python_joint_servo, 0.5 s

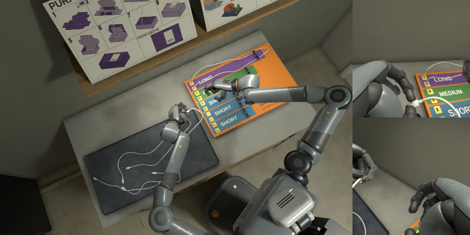R joints 80 108 -100 124 95 -10 36, 557 -310 177, 14 50 -85, 99 1 16, 13, tips 17 26 107, 26 67 108, 6 44 75, -13 40 67. L joints 87 35 -86 89 86 -29 70, 605 -169 182, -31 -58 -75, -93 36 11, 0, tips 17 -34 107, 25 -55 109, 6 -45 63, -14 -43 56. Torso joints 647. Base. Camera 325 154 1508, 22 -19 -96, -78 -62 -5
right.servo_j([1.404, 1.878, -1.744, 2.169, 1.665, -0.179, 0.635])
right.gripper.move(0.013)
right.move_thumb(0.017, 0.026, 0.107)
right.move_index(0.026, 0.067, 0.108)
right.move_middle(0.006, 0.044, 0.075)
right.move_ring(-0.013, 0.040, 0.067)
left.servo_j([1.526, 0.613, -1.500, 1.555, 1.498, -0.505, 1.230])
left.gripper.move(0.000)
left.move_thumb(0.017, -0.034, 0.107)
left.move_index(0.025, -0.055, 0.109)
left.move_middle(0.006, -0.045, 0.063)
left.move_ring(-0.014, -0.043, 0.056)
torso.move(0.647)
base.move(0.000, 0.000, 0.000)

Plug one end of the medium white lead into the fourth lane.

right.servo_j([0.904, 1.694, -1.076, 1.908, 2.664, -0.318, -0.618])
right.move_index(0.025, 0.066, 0.108)
right.move_ring(-0.013, 0.040, 0.066)
left.servo_j([1.450, 0.548, -1.522, 1.522, 1.388, -0.393, 1.418])
left.move_thumb(0.018, -0.045, 0.103)
left.move_index(0.024, -0.044, 0.101)
left.move_ring(-0.013, -0.043, 0.056)
